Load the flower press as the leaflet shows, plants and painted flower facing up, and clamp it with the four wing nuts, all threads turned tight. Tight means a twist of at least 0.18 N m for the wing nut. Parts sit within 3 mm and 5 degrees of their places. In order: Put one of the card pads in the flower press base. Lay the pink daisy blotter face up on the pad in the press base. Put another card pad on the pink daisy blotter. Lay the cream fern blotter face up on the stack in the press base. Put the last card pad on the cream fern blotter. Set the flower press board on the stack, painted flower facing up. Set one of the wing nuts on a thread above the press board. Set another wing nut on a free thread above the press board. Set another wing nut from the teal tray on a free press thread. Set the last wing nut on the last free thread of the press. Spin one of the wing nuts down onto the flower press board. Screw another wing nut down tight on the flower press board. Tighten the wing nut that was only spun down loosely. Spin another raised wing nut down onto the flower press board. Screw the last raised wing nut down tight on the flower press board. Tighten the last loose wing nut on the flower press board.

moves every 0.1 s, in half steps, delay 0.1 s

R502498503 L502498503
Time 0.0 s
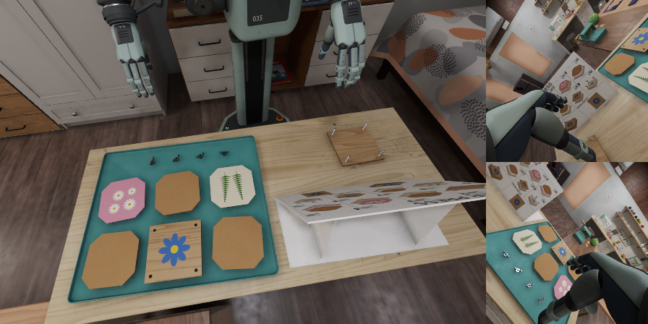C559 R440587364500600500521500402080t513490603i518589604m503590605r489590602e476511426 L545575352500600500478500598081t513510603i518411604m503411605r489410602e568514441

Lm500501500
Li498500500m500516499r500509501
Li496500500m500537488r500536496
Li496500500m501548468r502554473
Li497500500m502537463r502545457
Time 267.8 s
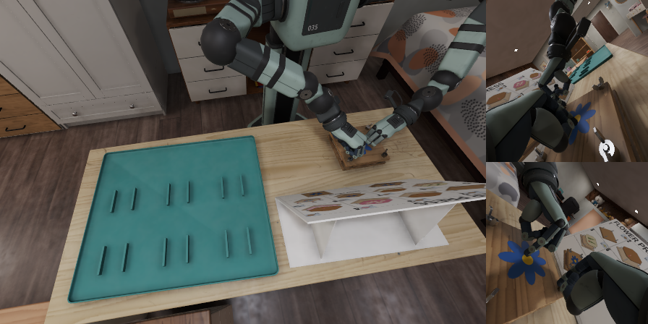C559 R579642342522596481573471438000t517537567i515537603m505536562r492534555e487570370 L591645354456588485570544556000t518463568i515465602m505463563r491466556e654563409

R501500472
R489500473e487508503
R477500480i500502501
R467500488
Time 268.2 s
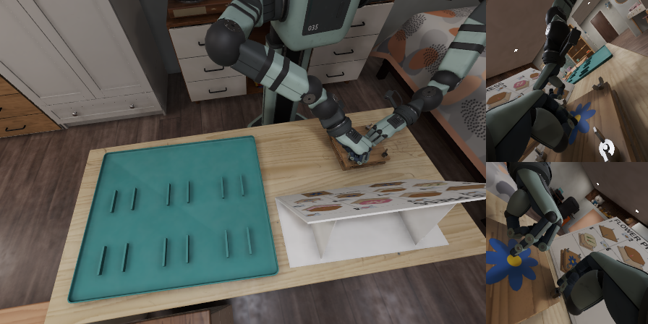C559 R580642336522596481573471438000t517537567i515540604m505536562r492534555e488570369 L591645354456588485570544556000t518463568i515465602m505463563r491466556e654563409

R466500502
R469502512 Li502508496
R477502523i500497499
R489502529
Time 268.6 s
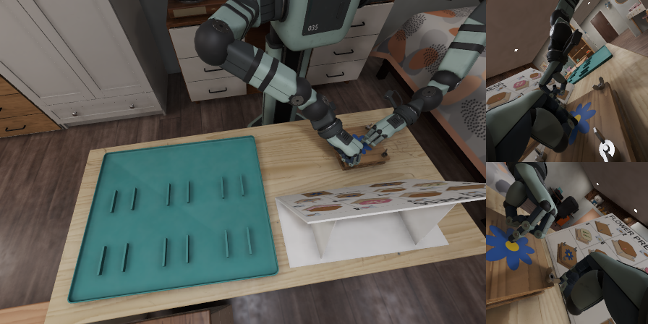C559 R573642336522596481573471438000t517537567i514544606m505536562r492534555e481570371 L591645354456588486570544556000t518463568i515465602m505463563r491466556e654563409

R504502528i500496499
R517500525
R528500519i500496499 Li501506497
R535500508 Li501505497
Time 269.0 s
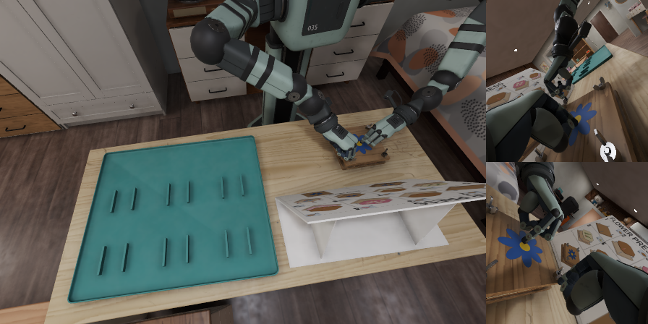C559 R572642341522596481573471438000t517537567i514542605m505536562r492534555e480570372 L591645354456588486570544556000t518463568i516467602m505463563r491466556e654562409

R536500497i500498499
R533500487
R523500477i500502501 Li501503498
R512500473i499504502
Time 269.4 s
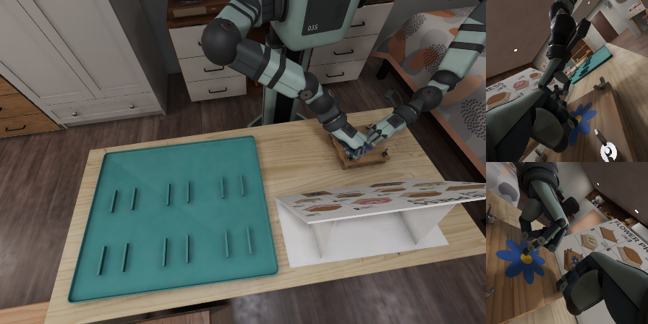C559 R579642342522596481573471438000t517537567i516534602m505536562r492534555e487570369 L591645354456589486570544556000t518463568i516467602m505463563r491466556e654562409

R498500468e497508500
R486500470i499505502e487506503
R474500480i499505502e477506506
R466500489i499505502 Li501506497
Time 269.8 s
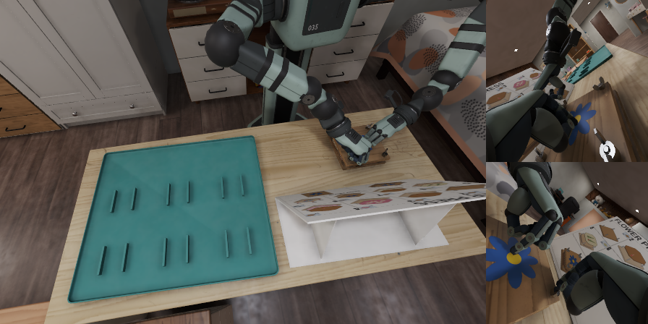C559 R579642337522596481573471438000t517537567i515537604m505536562r492534555e487571369 L591645354456588486570544556000t518463568i515465602m505463563r491466556e654562409

R466500502i499504501
R471500512
R483500524 Li501506497
R494500528i500501500 Li501507497
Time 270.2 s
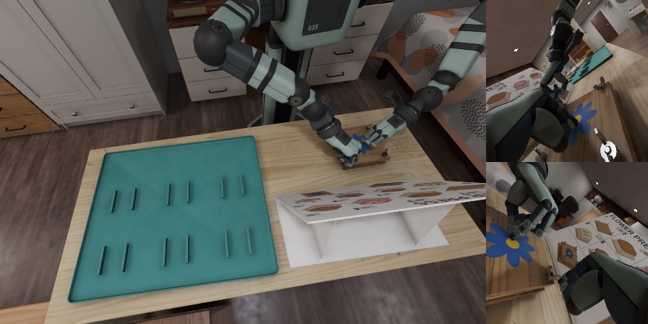C559 R572642336522596481573471438000t517537567i514542605m505536562r492534555e481571371 L591645354456588486570544556000t518463568i516466601m505463563r491466556e654562409

R507500525i500499500
R519500521
R528500513 Li502507496
R532502505 Li501505497
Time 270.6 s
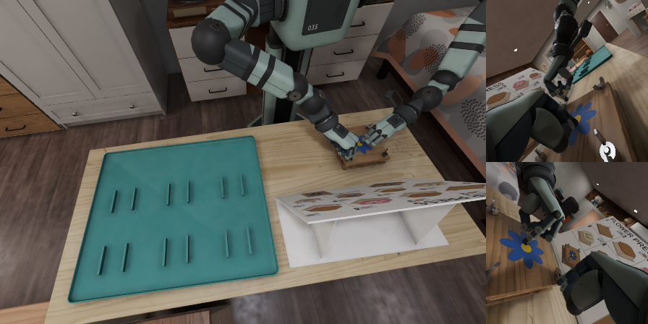C559 R573642342522596481573471438000t517537567i514540605m505536562r492534555e481570371 L591645354456589486570544556000t518463568i516467602m505463563r491466556e654562409

R531502491
R526500482 Li502506497
R517500476 Li501505498
R508500471i499505502 Li501504498
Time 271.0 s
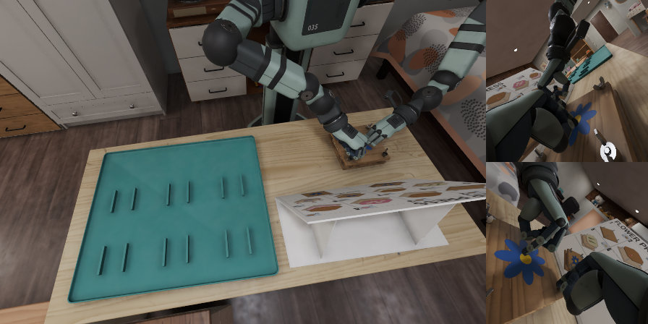C559 R579643341522596481573471438000t517537567i515535603m505536562r492534555e487570369 L591645354456589486570544556000t518463568i516467602m505463563r491466556e654562409

R499500476i499505502 Li501503498
R491500482i499506502 Li500502498
Ri499506502 Li500500499
Li500501499
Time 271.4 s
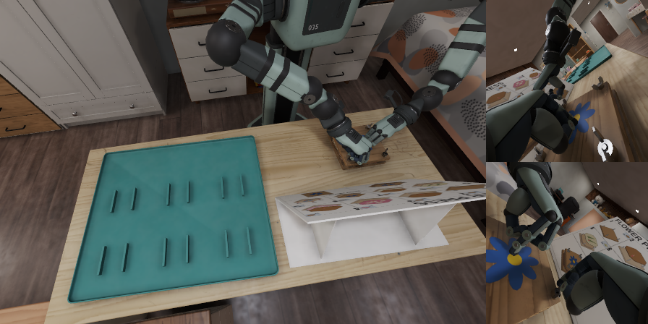C559 R580643337522596481573471438000t517537567i515539604m505536562r492534555e488570369 L592645354456589486570544556000t518464568i515465603m505463563r491466556e654563409

Ri499504501 Li500503499
Li500502499
Li500503499
Ri500501500
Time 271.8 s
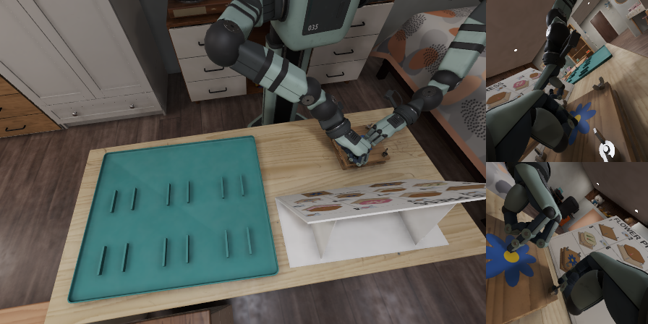C559 R579642336522596481573471438000t517537567i514543605m505536562r492534555e488570369 L591645354456589486570544556000t518463568i515466602m505463563r491466556e654562409

Ri500501500 Li500502498
R499500498i500501500 Li500502499
Ri500501500 Li500501499
R498500497i500501500 Li500500499
Ri500501500 Li500499500
hold
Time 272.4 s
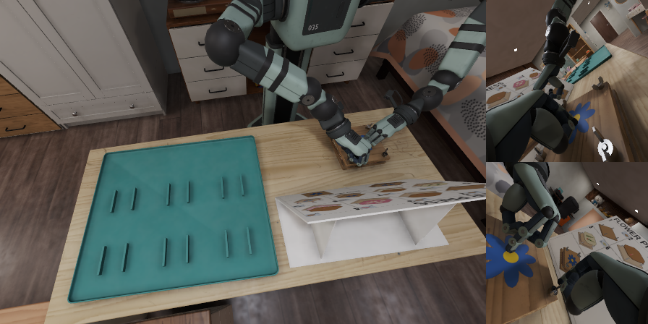C559 R579642336522596481573471438000t517537567i514542605m505536562r492534555e488570369 L592645354456589486570544556000t518464568i515465603m505463563r491466556e654562409

Ri500501500 Li499498500
hold
R496500498 Li499497501
R491500495i499500500
R481500495 Li499497501
R472500497 Li499496501
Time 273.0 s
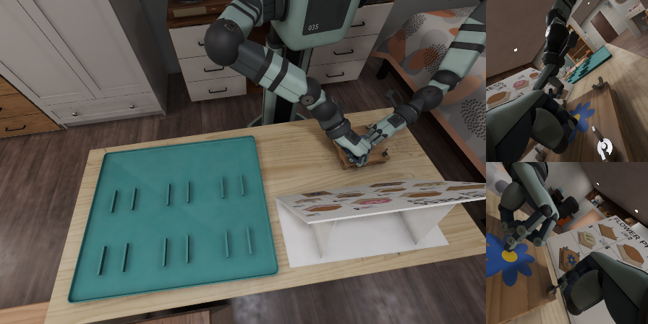C559 R579642336522596481573471438000t517537567i514542605m505536562r492534555e487570369 L592645354456589486570544556000t518464568i515464603m505463563r491466556e654562409

R468500505i500497499e467504510
R471500512e466504512 Li498495502
R480502520i500499500e476504509
R493502526
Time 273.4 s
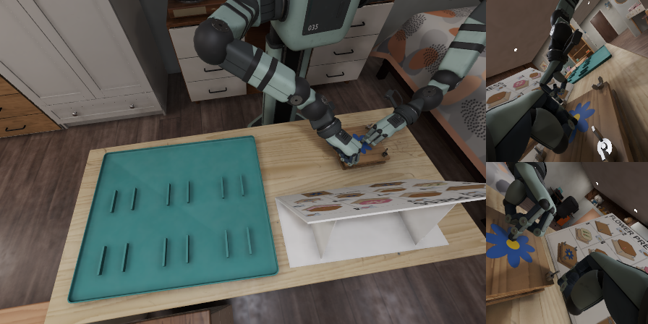C559 R573642337522596481573471438000t517537567i514540605m505536562r492534555e481571371 L592645354456589486570544556000t518464568i515464603m505463563r491466556e654562409

R504502525 Li498494502
R516500520 Li498493502
R527500515 Li498492502
R531500504
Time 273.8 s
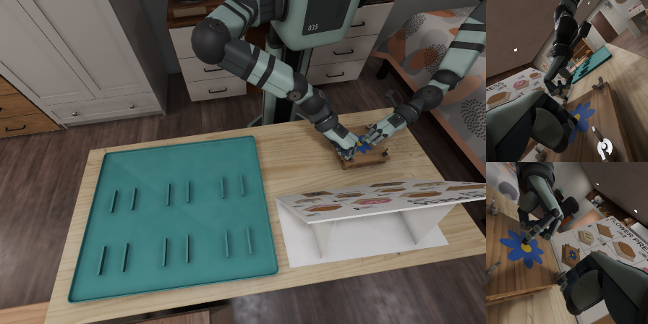C559 R573642342522596481573471438000t517537567i514540605m505536562r492534555e481570372 L592645355456589486570544556000t518463568i515464603m505463563r491466556e654562409

R532502492
R528502483 Li498492502
R517500474 Li497491502
R505500468
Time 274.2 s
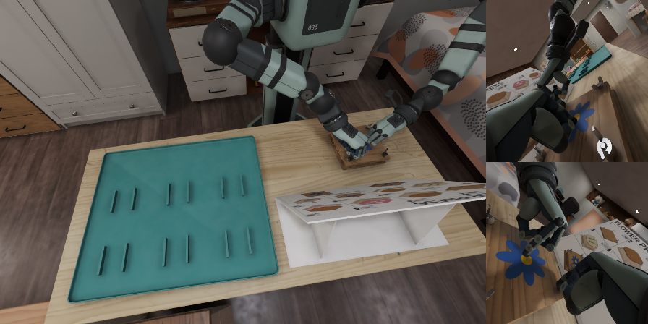C559 R579642341522596481573471438000t517537567i515536603m505536562r492534555e487570369 L592645355456589486570544556000t518464568i515462604m505463563r491466556e654563409

R492500468i499506502 Li497491502
R479500473 Li497491502
R468500482i499506502 Li497491502
R462502494i499504501 Li497491502
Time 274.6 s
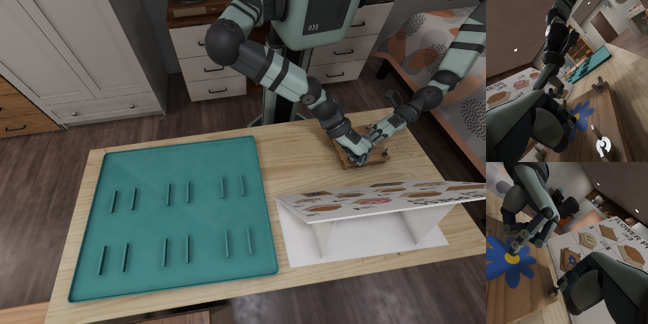C559 R579642336522596481573471438000t517537567i515540604m505536562r492534555e487570369 L592646355456588486570544556000t518463568i514459605m505463563r491466556e654563409

R466502509
R474500518i500498500 Li498493502
R485502522i501497499e478508507 Li498494501
R498502527 Li498497501
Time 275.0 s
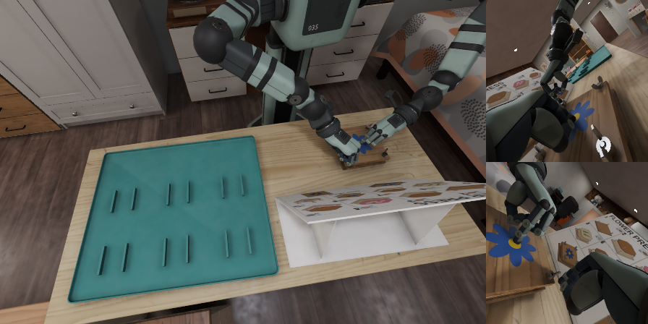C559 R572642337522596481573471438000t517537567i514544606m505536562r492534555e481570372 L592646355456588486570544556000t518463568i514456606m505463563r491466556e654563409

R510502525 Li498496501
R522502518 Li499499500
R529502508i499501501
R530500496
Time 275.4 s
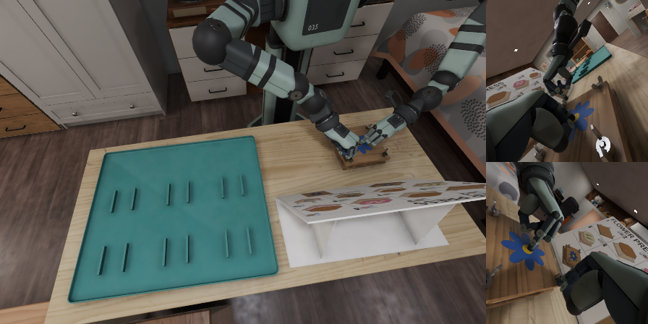C559 R574642343522596481573471438000t517537567i515538604m505536562r492534555e481571371 L592646355456588486570544556000t518463568i513453607m505463563r491466556e654563409

R529500488i499502501 Li499501500
R522502480 Li499502500
R512500473i499505502 Li500502499
R501498469 Li500503499
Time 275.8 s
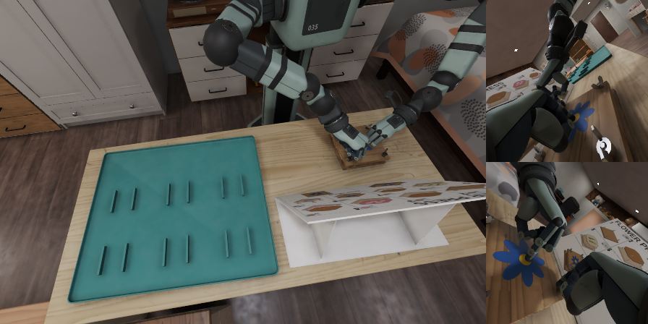C559 R580643341522596481573471438000t517537567i515534602m505536562r492534555e487570369 L592646354455588486570544556000t518463568i513454606m505463563r491466556e654563409

R486500470i499506502 Li500505499
R473500478i499506502 Li501508498
R469500486i499506502 Li501507498
R473500498
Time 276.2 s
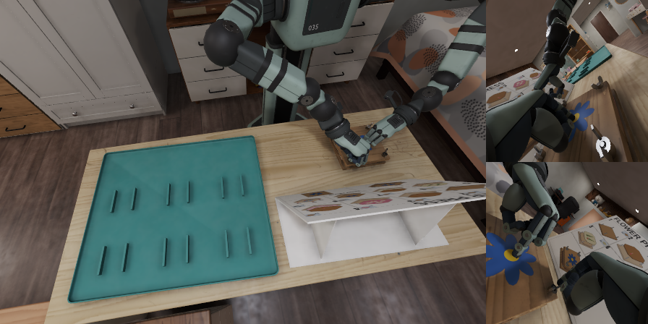C559 R578642336522596481573471438000t517537567i514540605m505536562r492534555e486570370 L592646354455588486570545556000t518463568i513453606m505463563r491466556e654563409

R482502504 Li501508498
Li501509497
Ri500497499 Li501509497
Ri501496499
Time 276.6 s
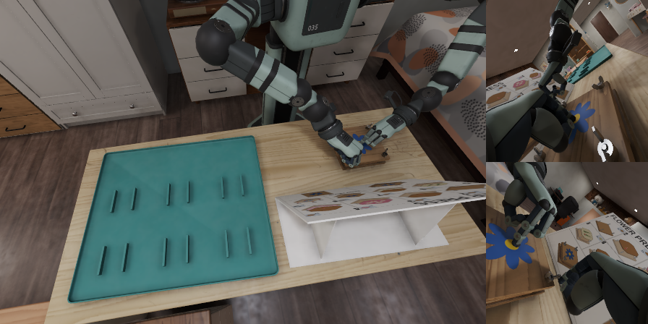C559 R574643336522596481573471438000t517537567i514545606m505536562r492534555e483570371 L591646354455588485570544556000t518463568i514456606m505463563r491466556e654563409

Ri500498499 Li502510496
Ri500498499 Li502511496
hold
Ri500501501
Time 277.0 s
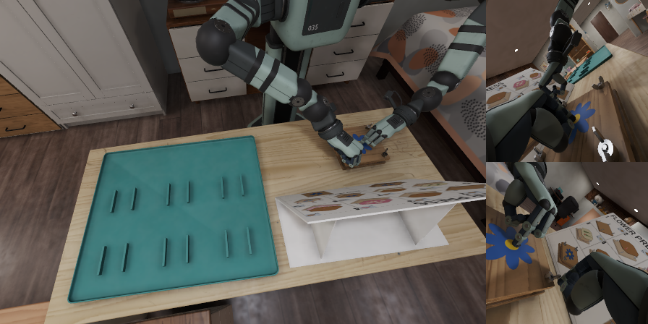C559 R574643335522596481573471438000t517537567i515540604m505536562r492534555e483570371 L591646354455588485570545556000t518463568i514455606m505463563r491466556e654563409

Ri500501500
R501500502 Li502511496
Ri500501500 Li502512496
Ri500499500
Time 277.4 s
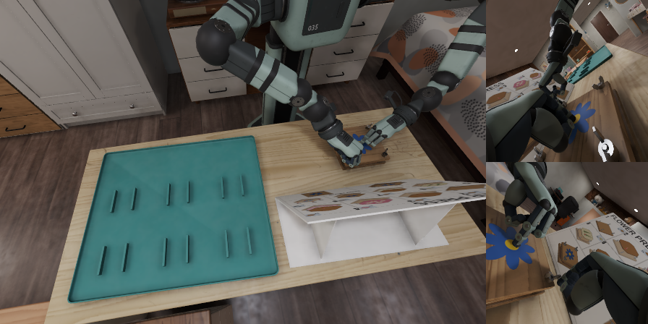C559 R574643336522596481573471438000t517537567i515539604m505536562r492534555e483570371 L591646354455588485570545556000t518463568i514456606m505463563r491466556e654563409

Li502514495
Ri500499500 Li502515494
Ri500501500
R497498505 Li502515494
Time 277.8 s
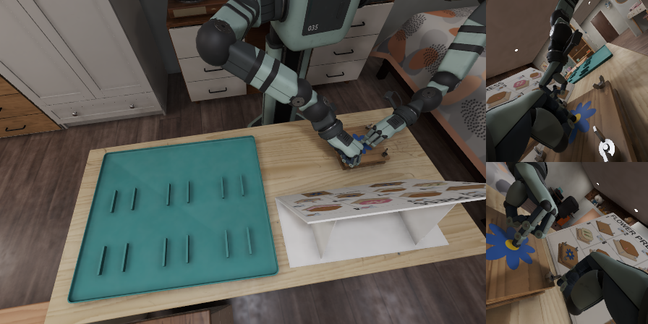C559 R574643336522596481573471438000t517537567i515539604m505536562r492534555e483570371 L591646353455588485570545556000t518463568i515457606m505463563r491466556e654563409

R491498512500502500500 Li501515493
R488498520
R488500527i500501501
R499502528 Li504516493
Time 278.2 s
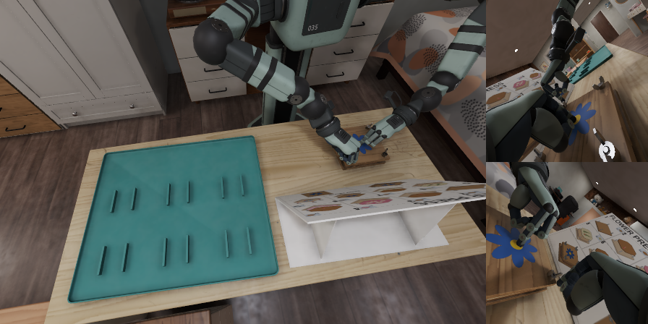C559 R572642338522596481572471437000t517537567i515538604m505536562r492534555e481570371 L591645354455588485570545556000t518463568i514458605m505463563r491466556e654563409

R513500526e508504497
R525500519i499502501e521508491
R533500510 Li504517493
R534502498
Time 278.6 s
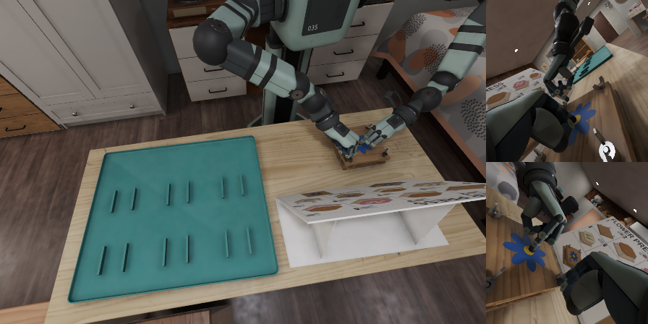C559 R574642343522596481572471437000t517537567i515540604m505536562r492534555e482570371 L591645354455588485570545556000t518463568i514458605m505463563r491466556e654563409

R531500488
R523498477i500502501 Li504516493
R512498470
R496500470 Li504515492
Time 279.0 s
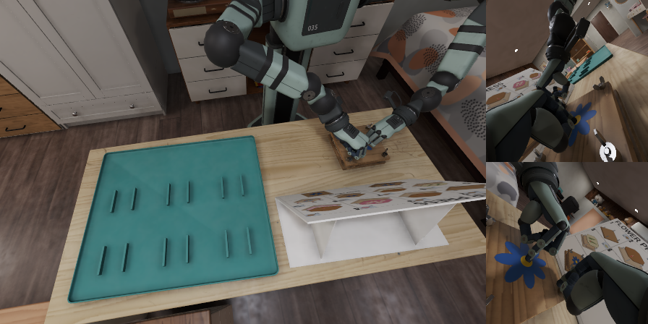C559 R580643341522596481572471437000t517537567i515537603m505536562r492534555e488570369 L591645354455588485570545556000t518463568i515461604m505463563r491466556e654563409

R485500474i499504502
R474500483i499505502 Li504515493
R465500494i499505501 Li503513493
R466502509i499503501 Li503513494
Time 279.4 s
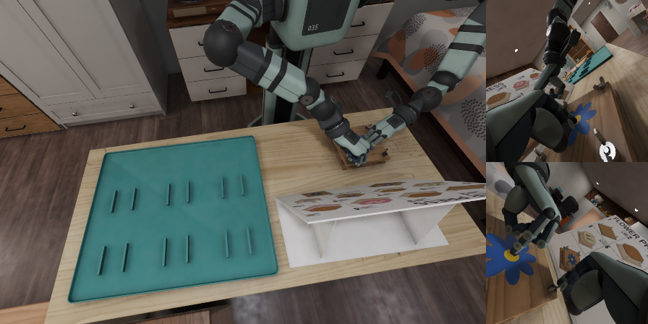C559 R578642336522596481572471437000t517537567i515540605m505536562r492534555e486570370 L591645354455588485570545556000t518463568i515461604m505463563r491466556e654563409

R472502519i499501500
R484502528 Li503512494
R498502530i500497499
R514502527i500497499
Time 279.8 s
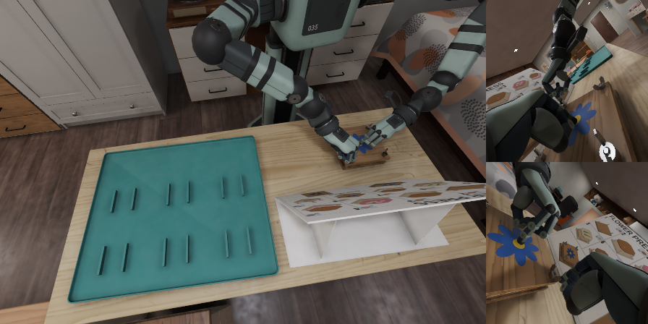C559 R572643339522596481572471437000t517537567i513546606m505536562r492534555e480570372 L591645354455588486570544556000t518463568i515462604m505463563r491466556e654563409

R526500523i501495499 Li503511495
R533500512e530504489 Li502510495
R537500502e530508489
R533500487
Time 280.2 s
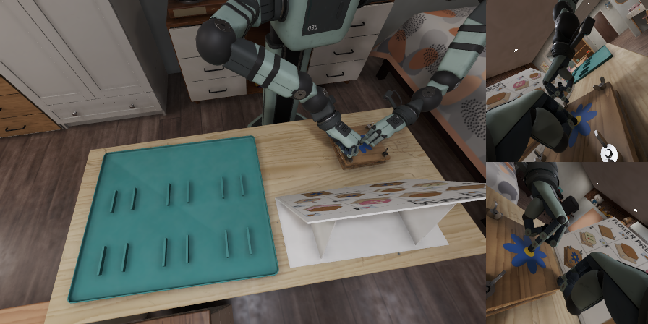C559 R576643344522596481572471437000t517537567i515539604m505536562r492534555e484570370 L591645354456588485570544556000t518463568i515463604m505463563r491466556e654563409

R524498476i500501500 Li502508496
R511498471i499503501 Li502509496
R498498468i498506503
R485500471i498508503 Li502508496
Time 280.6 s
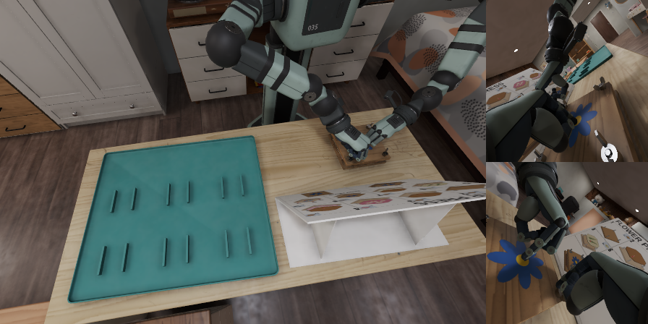C559 R580643340522596481572471437000t517537567i516533602m505536562r492534555e488571369 L591645354456588485570544556000t518463568i515462604m505463563r491466556e654563409

R474500477i498507503
R473500491i499504501 Li502508496
R477500500i499504501
Li501507497
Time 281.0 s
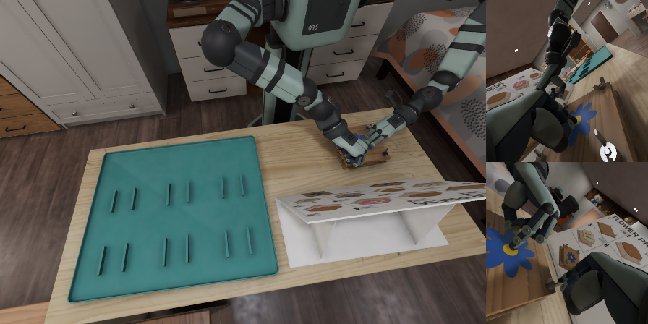C559 R577643336522596481572471437000t517537567i514543605m505536562r492534555e485570370 L591645354455588485570544556000t518463568i515462604m505463563r491466556e654563409

Ri499500500 Li500507497
Ri500498500
Li501507497
Li501506497
